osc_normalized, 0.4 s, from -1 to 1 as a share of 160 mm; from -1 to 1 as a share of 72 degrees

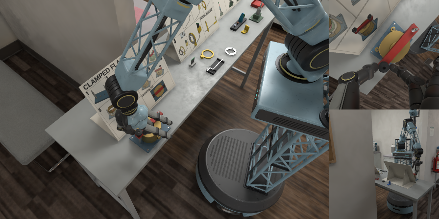R 560 371 116, -6 -9 -99, -94 -33 9, 28, tips 0 -27 176, 30 125 157, 0 24 178, -30 125 157. Base. Camera 303 749 924, 20 -53 -83, -93 -36 0

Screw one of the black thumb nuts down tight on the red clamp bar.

[-0.002, 0.001, -0.003, -0.014, -0.034, -0.520, 0.86, 0.000, 0.017, -0.005, 0.000, -0.016, 0.016, 0.000, -0.044, -0.009, 0.000, -0.019, 0.019, 0.000, 0.000, 0.000]
